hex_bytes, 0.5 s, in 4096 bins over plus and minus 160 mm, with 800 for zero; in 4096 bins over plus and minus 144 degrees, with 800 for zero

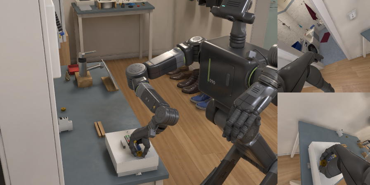R 9 902 1234, 0 100 -1, -91 0 41, 16, tips 14 31 124, 24 60 125, 6 64 124, -10 43 56, -22 42 51. L 290 544 863, 0 100 1, 85 0 52, 96, tips 15 12 123, 21 -106 124, 4 -106 125, -13 -107 122, -28 -104 102. Base. Camera 991, 0 45 89, 100 -1 0

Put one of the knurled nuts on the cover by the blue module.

80380C7E37FE80180BBF57EE76581E80D86381080086E8148008008008008008008097F97FF800800800000800800800800800800800800800800800800800800800800800800
